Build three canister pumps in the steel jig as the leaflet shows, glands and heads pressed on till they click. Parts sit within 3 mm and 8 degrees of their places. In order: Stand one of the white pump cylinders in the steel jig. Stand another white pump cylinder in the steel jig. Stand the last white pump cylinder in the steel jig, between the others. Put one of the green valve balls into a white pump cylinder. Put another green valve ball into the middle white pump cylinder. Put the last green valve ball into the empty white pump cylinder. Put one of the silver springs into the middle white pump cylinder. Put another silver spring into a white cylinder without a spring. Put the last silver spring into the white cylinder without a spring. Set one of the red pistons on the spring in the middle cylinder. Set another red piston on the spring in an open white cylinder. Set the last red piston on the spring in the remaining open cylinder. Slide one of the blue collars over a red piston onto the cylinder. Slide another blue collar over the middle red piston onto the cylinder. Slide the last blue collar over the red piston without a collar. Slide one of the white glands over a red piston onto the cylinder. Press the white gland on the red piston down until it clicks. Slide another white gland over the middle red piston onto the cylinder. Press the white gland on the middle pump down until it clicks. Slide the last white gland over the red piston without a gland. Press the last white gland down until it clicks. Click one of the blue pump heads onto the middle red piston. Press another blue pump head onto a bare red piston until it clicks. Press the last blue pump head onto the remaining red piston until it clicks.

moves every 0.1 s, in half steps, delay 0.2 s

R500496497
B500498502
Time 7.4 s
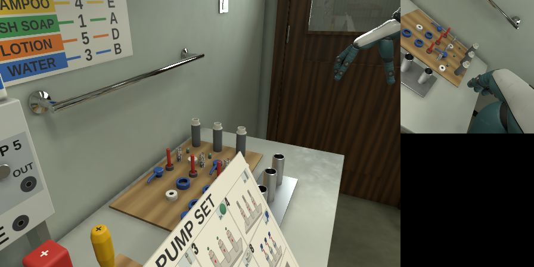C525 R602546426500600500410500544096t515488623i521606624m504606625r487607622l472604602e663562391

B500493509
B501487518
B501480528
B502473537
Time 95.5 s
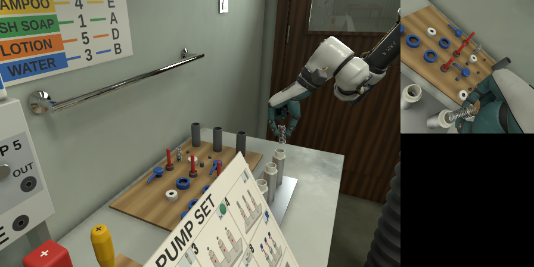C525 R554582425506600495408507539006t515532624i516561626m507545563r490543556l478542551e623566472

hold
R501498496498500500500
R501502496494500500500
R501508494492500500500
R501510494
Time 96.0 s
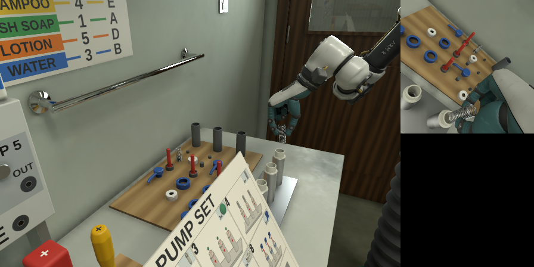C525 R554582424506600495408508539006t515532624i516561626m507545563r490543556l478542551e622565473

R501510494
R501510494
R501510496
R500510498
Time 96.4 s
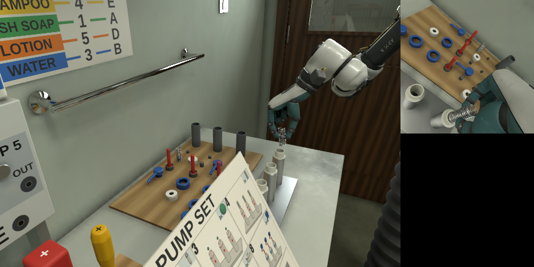C525 R554584424506599491408509539006t515532624i516561626m507545563r490543556l478542551e622562477

R500510498
R500510498
R500510498
R500510498
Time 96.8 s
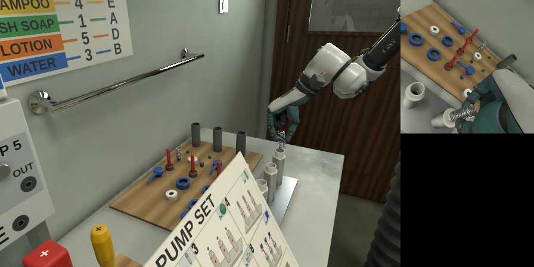C525 R554586424506599491408509539006t515532624i516561626m507545563r490543556l478542551e624563476

R500510498
R500510498
R501510496
R501498496
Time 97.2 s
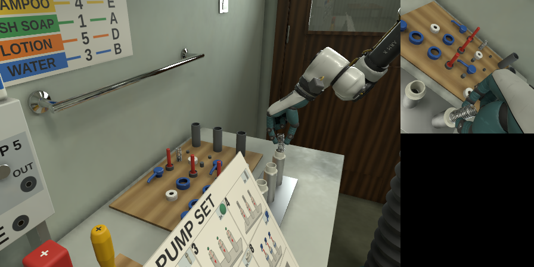C525 R554589425506599491408509539006t515532624i516561626m507545563r490543556l478542551e626564475

R501496496500500500500
hold
hold
hold
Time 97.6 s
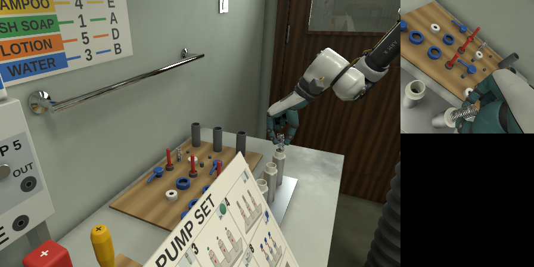C525 R554589425506599491408509539006t515532624i516562626m507545563r490543556l478542551e626564475

hold
R501496496
R501490496
R501484496500498502500
R501470496
R501460496
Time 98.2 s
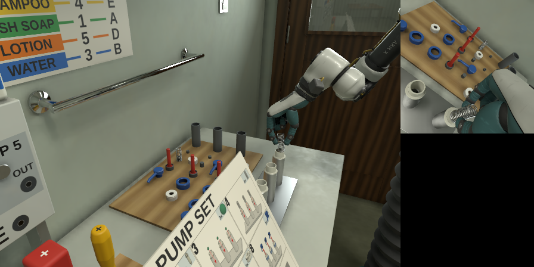C525 R554589425506599491408509539006t515532624i516562626m507545563r490543556l478542551e626564476

R501464496
R501478496
R501490496
hold
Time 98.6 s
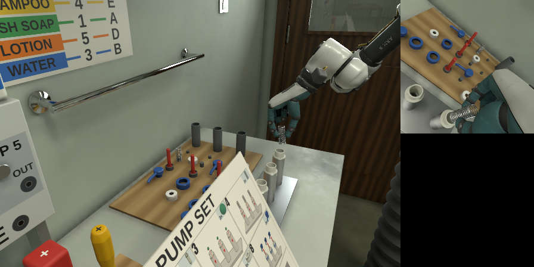C525 R554582425505599491408508538006t515532624i516562626m507545563r490543556l478542551e621558481

hold
hold
R499504496508500502500
R498512493515500506500t501507499i501490497
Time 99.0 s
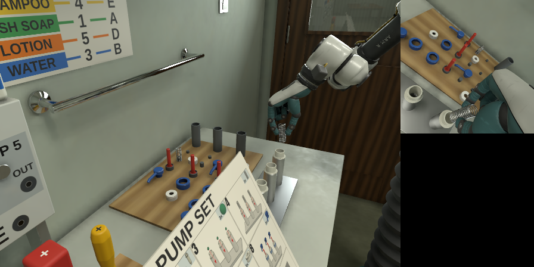C525 R554581425505599491408508538006t515532624i516562626m507545563r490543556l478542551e619557482

R501522490521500507500
R502526492525500506500
R503526495523500506500
R503520497516500504500t501509497i501492497
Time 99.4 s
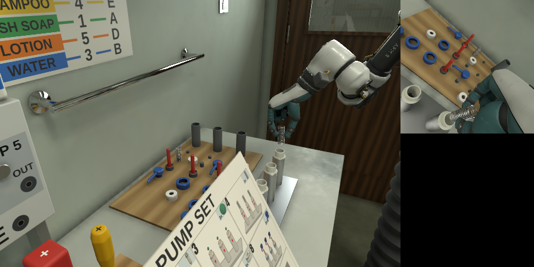C525 R554584425502600498408503539007t515531625i515561626m507545563r490543556l478542551e628570466

R500512498508500502500
R500504500504500501500
hold
hold
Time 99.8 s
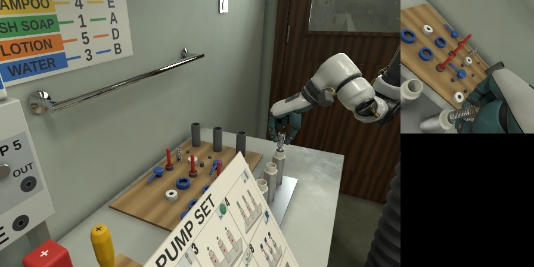C525 R554588424500600510408496538007t515531624i515561625m507545563r490543556l478542551e635576453

hold
hold
R503500497
hold
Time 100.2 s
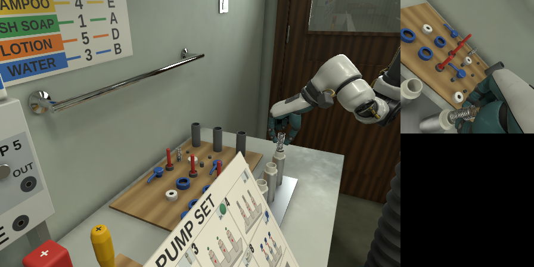C525 R554588425499599510408495538007t515532624i515561625m507545563r490543556l478542551e635576452

R502502499
R500502498
R500506498
R501508496
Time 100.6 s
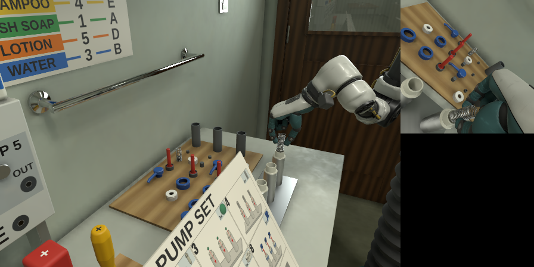C525 R554589425499599510408495538007t515532624i515561625m507545563r490543556l478542551e636577452

R500510498
R500510498
R500510498
R501508496
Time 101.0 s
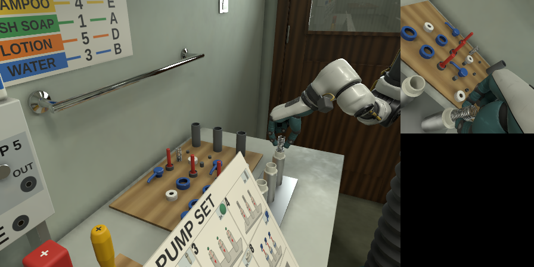C525 R554591425499599511408495538007t515532624i515561625m507545563r490543556l478542551e637577452

R501504496
hold
hold
hold
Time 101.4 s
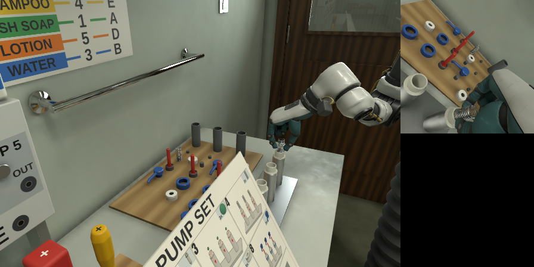C525 R554593424499599510408495538007t515532624i515561625m507545563r490543556l478542551e638577452

hold
hold
R500498500
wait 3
Rt501506499i501494499
Rt500502500i500498500
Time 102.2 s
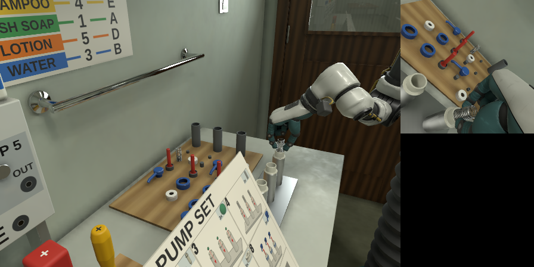C525 R554593425499599510408495538007t515532624i515561625m507545563r490543556l478542551e638576453

Rt500499500i500501500
Rt500497500i500503500
Rt500495500i500505500m500500501
Rt500488500i500512500m500500502r500499502l500499504
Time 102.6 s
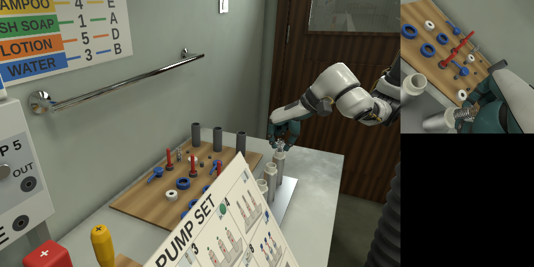C525 R554593425499599510408495538009t515530625i515562626m507545563r490543556l478542551e638576453

Rt500490500m499499507r500498506l500499503
Ri500507500r500498504l501498506
Rt500498500m499500506r500498506l501499504
Rm500500505r500499505l500500503
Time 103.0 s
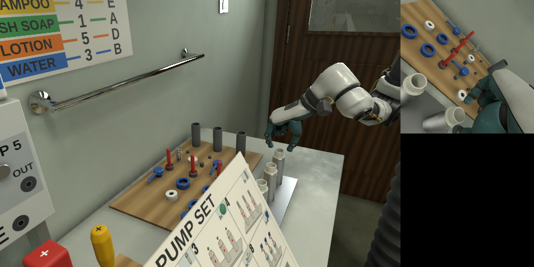C525 R554593425499599510408495538024t515520625i515573626m506544567r490541559l478541554e638576452

R500494500498500501500m500499504l500500502
R492486506487498501500m500499503
R481480512480494499500r500500502
R457480522484492498500m500500501r500500501l501500501
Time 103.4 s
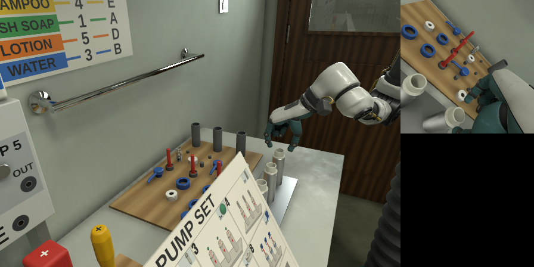C525 R554593425499600509408496538025t515519625i515574626m506544573r490540565l478540558e638576453

R436486531492492498500
R418494539498492500500
R409502543500492500500
R402508545500492500500
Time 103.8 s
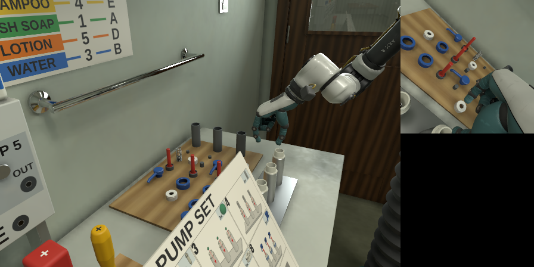C525 R544590430500600500406500534025t515519625i515574626m506543574r490540566l479539559e624562477

R400512545500492502500
R399514547500492502500
R399518548500492502500
R399520548500492502500
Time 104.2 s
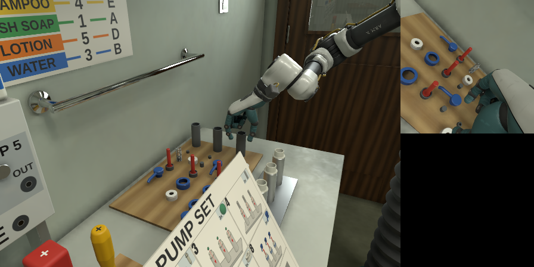C525 R525592439500600500404500529025t515519625i515574626m506543574r490540566l479540559e607541490

R399524548501492502500
R399528547501490502500
R401530547501490502500
R404532546501490502500
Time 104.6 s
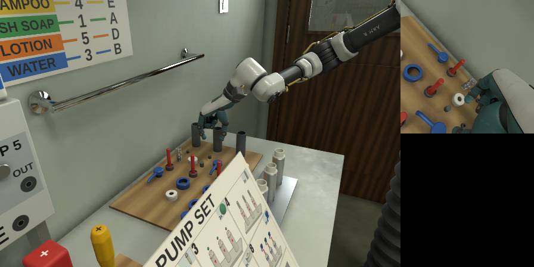C525 R505597450500600500403500524025t515519625i515574626m506543574r490540566l479540559e602544485

R409532543501492502500
R423534534501492502500
R438532525501492502500
R461526515
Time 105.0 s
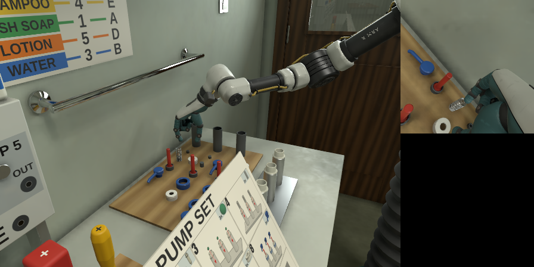C525 R486603459500600499402500518025t515519625i515574626m506543574r490540566l479540559e592550469

R480518505502496500500
R496510499
hold
hold
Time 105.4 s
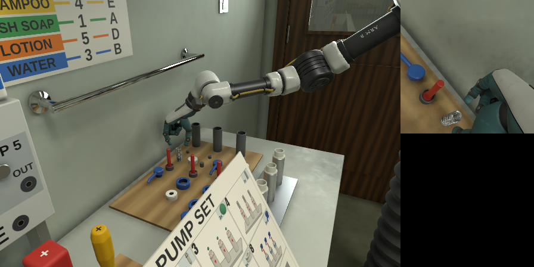C525 R478608463500600499401500515025t515519625i515574626m506543574r490540566l479540559e583549457

hold
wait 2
R505494497
hold
hold
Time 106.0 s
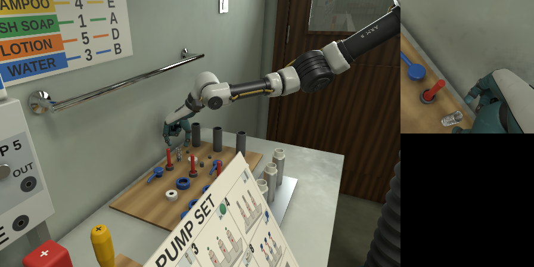C525 R478609463500600500401500515025t515519625i515574626m506543574r490540566l479540559e583549456

hold
R506504501t500506500i500495500
R506514501i500494500
R506520500
R502518499t500505500i500494500
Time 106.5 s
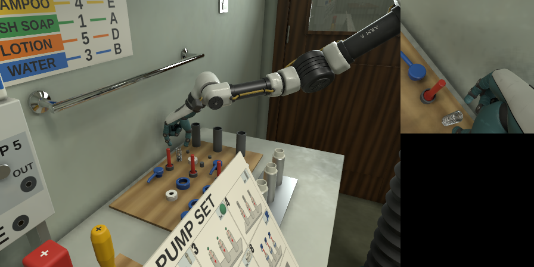C525 R478609463500600500401500515024t515520625i515574626m506543574r490540566l479540559e583549457

R502514499t500505500i500494500
R504508499t500505500i500494500
R504502499t500505500i500494500
Rt500505500i500494500
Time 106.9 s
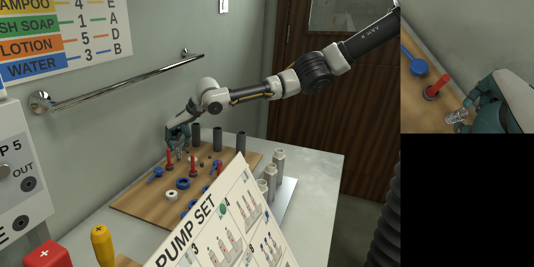C525 R478613463500600500401500515013t515527625i516566626m506543574r490540566l479540559e582550454

Rt499505500i500493500
Rt500503499i501495499
Rt500508498i501492497m500500498r500500498l500500498
Rt501510497i502491496m500500497r500500497
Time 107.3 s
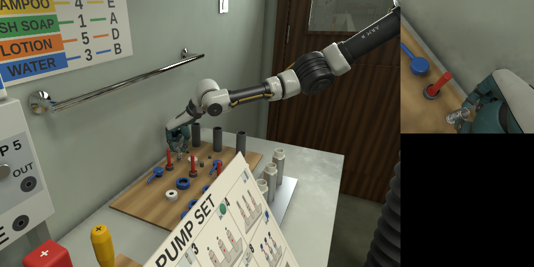C525 R478614463500600500401500515007t515531625i515561627m506543574r490540566l479540559e582550453

Rt501512497i501490497l501500497
R504488499500498500500m500500497r500500497
R504476499m500500497r500500497l501501498
R502454500502498500500i502489497m500500497l500500498
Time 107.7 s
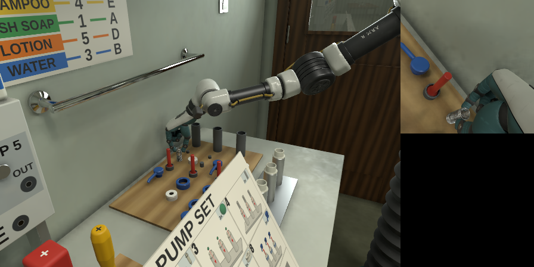C525 R479614463500600500401500515006t515531625i516560626m506544572r490540564l479540557e582550453

R504432501502496500500m500500497r500500497l500500498
R514416487
R532416465500496500500m500500497r500501497l500501498
R549430438498496500500
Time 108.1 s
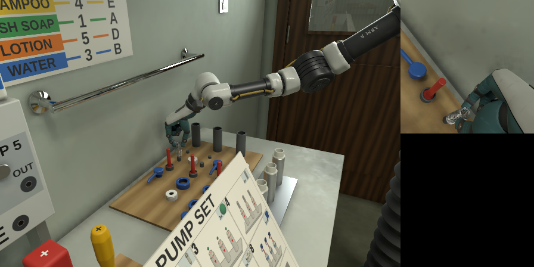C525 R478607463500600501401500513006t515531625i516560626m506544568r490540561l479540555e583549458

R560444420498496500500t502511497m500500497r500501498l500501498
R566458412
R568464412500496498500
R568468410m500501498r500501499l500501499
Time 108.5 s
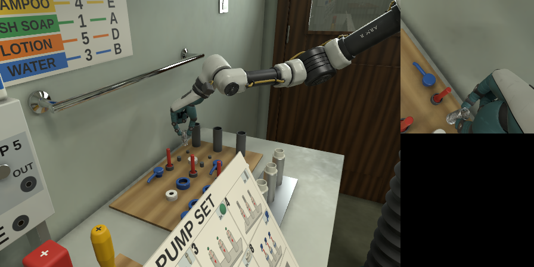C525 R486594453499600500401499510006t515531625i516560626m506544565r490541558l478541552e590548469

R567470408498496500500
R567474408498496500500
R567476408r499501499
R567478408500496498500
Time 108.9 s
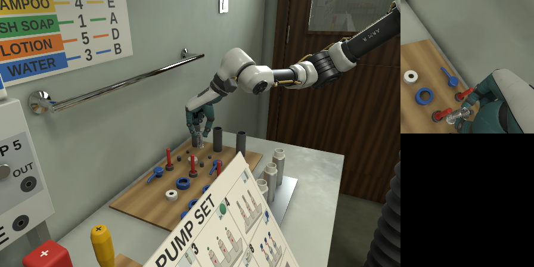C525 R499587435499600501400499508006t515531625i516560626m506545563r490541557l478542551e595552470

R569478406500496498500
R569480406500496498500
R567484408500496500500
R567486406500496500500
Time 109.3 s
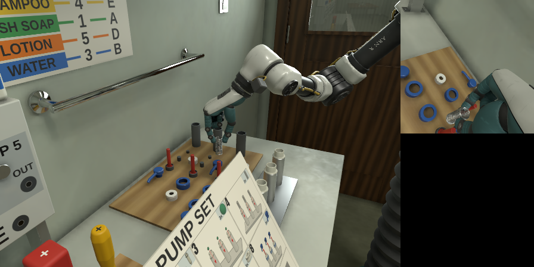C525 R512583417499600501400499506006t515531625i516560626m506545563r490542556l478542551e600563458

R569488406500496500500
R565490413500496498500
R554496427
R540502448
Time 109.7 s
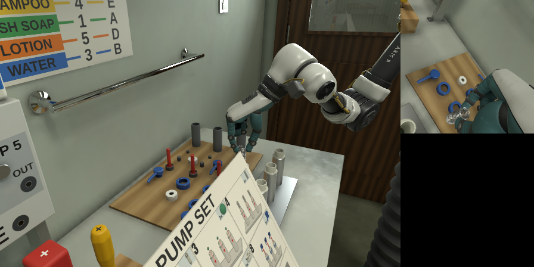C525 R526581399499600500400499503006t515531625i516560626m506545563r489542556l478542551e610574434

R524506471500498500500
R512504486
hold
hold
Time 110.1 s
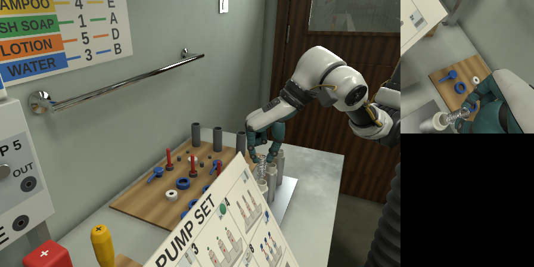C525 R534581388500600501400500502006t515531625i516560626m506545563r489542556l478542551e618576418

R502498499
hold
hold
R500502498
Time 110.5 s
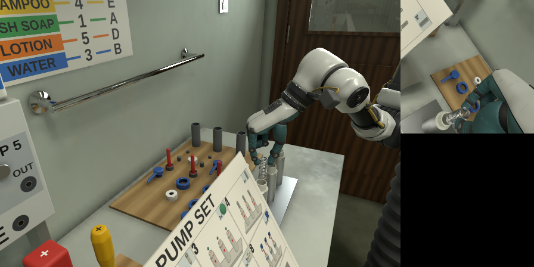C525 R534582388500600500400500501006t515531625i516560626m506545563r489542556l478542551e619576417

R498506500498500500500
R500508500
R502510500
R502510499
